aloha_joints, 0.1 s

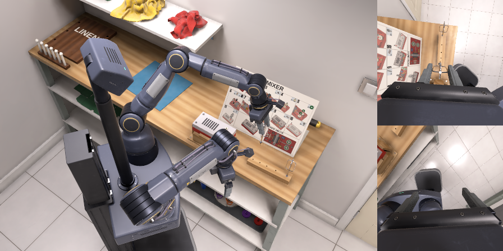R joints -41 -12 -21 108 -23 91 23, 296 -242 346, 0 1 -100, -1 -100 -1, 110. L joints -17 44 18 66 -26 66 -14, 571 -26 270, 19 -23 -95, -79 -62 0, 38. Torso joints 577. Base. Camera 17 -838 1484, 17 60 -79, 95 -30 -2
[-0.298, 0.770, 0.321, 1.160, -0.447, 1.160, -0.252, 0.35, -0.718, -0.218, -0.361, 1.879, -0.398, 1.596, 0.394, 1.00, 0.577, 0.000, 0.000, 0.000]

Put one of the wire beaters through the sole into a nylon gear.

[-0.217, 0.613, 0.342, 1.324, -0.410, 1.152, -0.306, 0.29, -0.718, -0.218, -0.360, 1.879, -0.398, 1.596, 0.395, 1.00, 0.577, 0.000, 0.000, 0.000]
